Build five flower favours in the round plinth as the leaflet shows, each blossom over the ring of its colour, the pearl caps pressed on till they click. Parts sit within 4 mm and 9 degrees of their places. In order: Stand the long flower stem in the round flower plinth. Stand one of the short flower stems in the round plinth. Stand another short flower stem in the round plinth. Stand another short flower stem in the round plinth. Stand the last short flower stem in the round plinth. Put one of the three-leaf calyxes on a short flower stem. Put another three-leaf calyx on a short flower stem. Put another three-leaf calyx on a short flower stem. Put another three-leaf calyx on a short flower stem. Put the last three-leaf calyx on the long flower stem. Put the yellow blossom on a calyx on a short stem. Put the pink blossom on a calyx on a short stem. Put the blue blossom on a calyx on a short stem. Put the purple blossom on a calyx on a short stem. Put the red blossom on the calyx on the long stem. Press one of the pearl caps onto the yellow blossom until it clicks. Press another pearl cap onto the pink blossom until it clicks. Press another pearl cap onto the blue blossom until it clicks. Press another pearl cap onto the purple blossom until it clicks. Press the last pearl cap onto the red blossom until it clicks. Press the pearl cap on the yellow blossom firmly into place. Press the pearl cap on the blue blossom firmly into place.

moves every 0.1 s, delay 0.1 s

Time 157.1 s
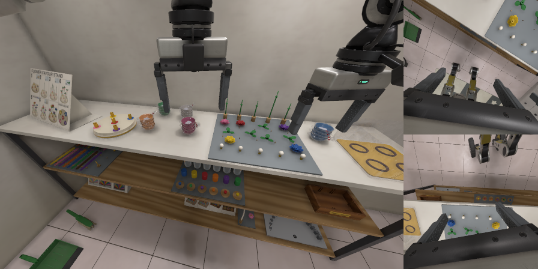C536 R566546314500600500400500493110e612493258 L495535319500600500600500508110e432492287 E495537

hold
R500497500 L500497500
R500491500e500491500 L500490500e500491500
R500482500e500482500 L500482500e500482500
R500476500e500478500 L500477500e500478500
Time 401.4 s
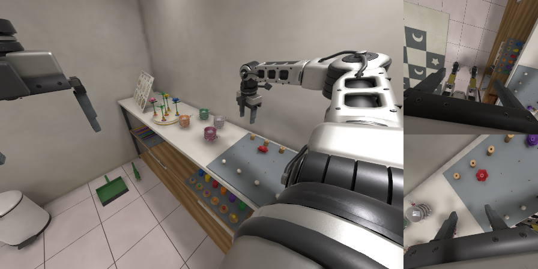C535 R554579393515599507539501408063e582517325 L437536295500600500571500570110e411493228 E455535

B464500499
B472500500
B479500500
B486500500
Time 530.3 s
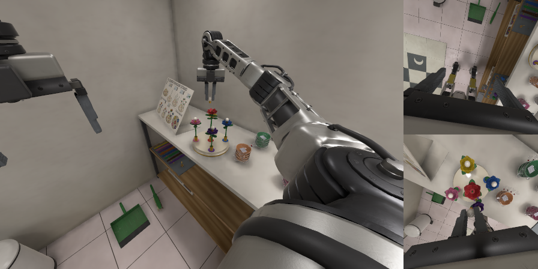C535 R509556399500600500600500490017e546528343 L437537295500600500571500570110e409493230 E455535

R505502505500502500500
R509505508500505500500
R509509508500505500500
R506513506
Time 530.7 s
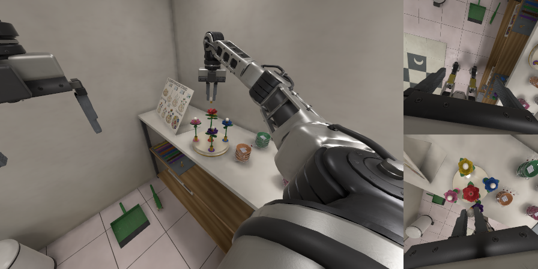C535 R511558401500600500599500486016e546529343 L437537295500600500571500570110e409493230 E455535

R503512503500501500500
R500509500
R499507500
R500505500
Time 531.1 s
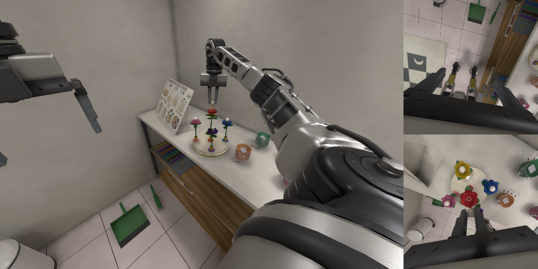C535 R513562402500600500599500484017e547531343 L437537295500600500571500570110e409493230 E455535

R500503500
hold
R500501500
hold
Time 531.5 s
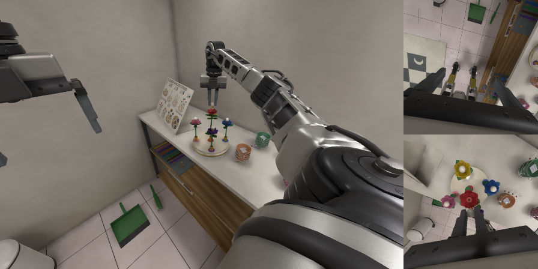C535 R513563402500600500599500484017e547531343 L437537295500600500571500570110e409493230 E455535

hold
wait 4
R501500499
hold
hold
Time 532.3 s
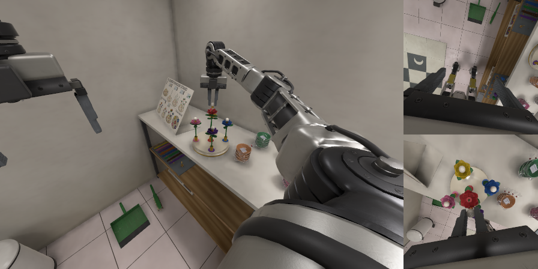C535 R513564402500600500599500484017e548531342 L437537295500600500571500570110e409493230 E455535

hold
R499501505
R499502509
R500505509
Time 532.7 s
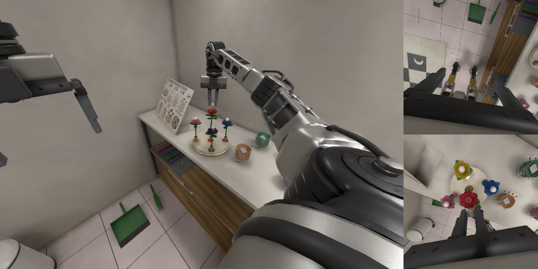C535 R513564403500600500599500484017e545531343 L437537295500600500571500570110e409493230 E455535

R500507507
R500506503
R500505501
R500505500
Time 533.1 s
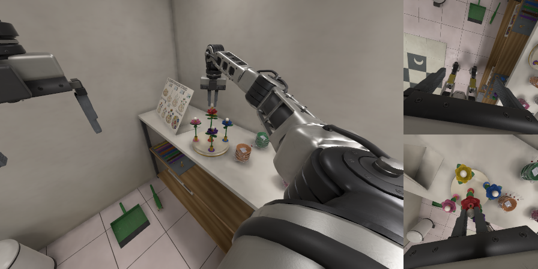C535 R513567405500600500599500484017e544531343 L437537295500600500571500570110e409493230 E455535

R500505500
R500504500
R500504500
R501506501
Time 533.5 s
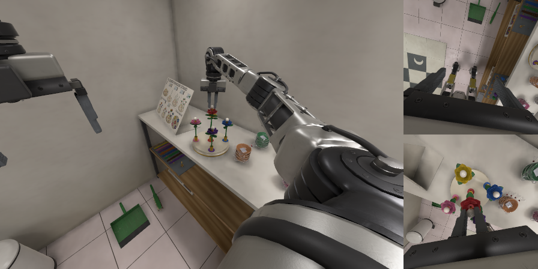C535 R513569405500600500599500484017e544532343 L437537295500600500571500570110e409493230 E455535

R502509502
R501509502
R501509501
hold
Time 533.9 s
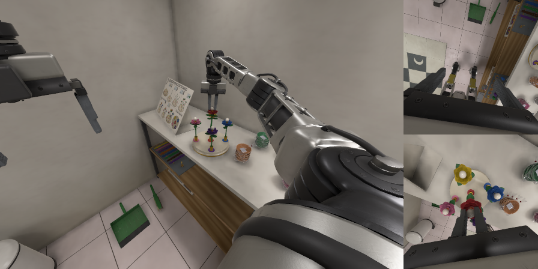C535 R513571406499600500599501484017e545533343 L437537295500600500571500570110e409493230 E455535

R501508501
R501505501
R501501501
R501498501
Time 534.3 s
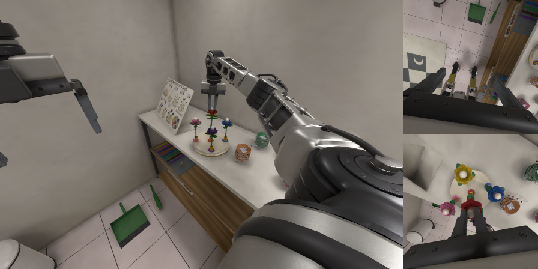C535 R513571406499600500599501484017e545533343 L437537295500600500571500570110e409493230 E455535

R501495500
R500495500
R500497500500500499500
hold
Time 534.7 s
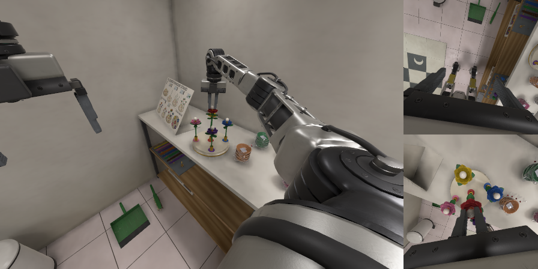C535 R513569406499600500599501484017e544532343 L437537295500600500571500570110e409493230 E455535

hold
hold
R500502499501500498500
R500505499
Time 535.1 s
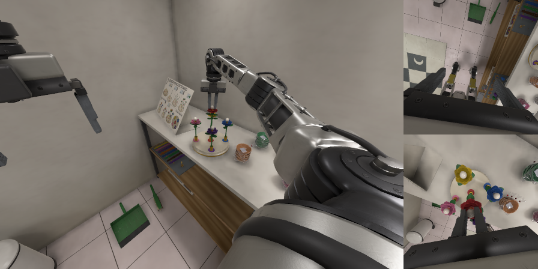C535 R513569406500600501599500484017e544532343 L437537295500600500571500570110e409493230 E455535

hold
R501502500
hold
R501501500500500499518
hold
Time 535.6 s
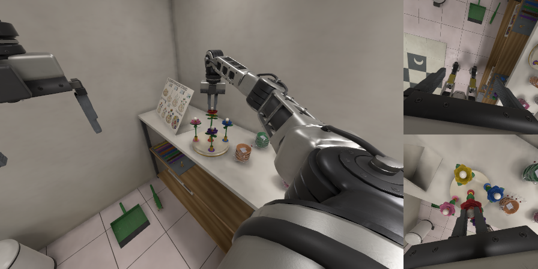C535 R513571406500600501599500484017e545533343 L437537295500600500571500570110e409493230 E455535

hold
hold
R499498500
R499492500
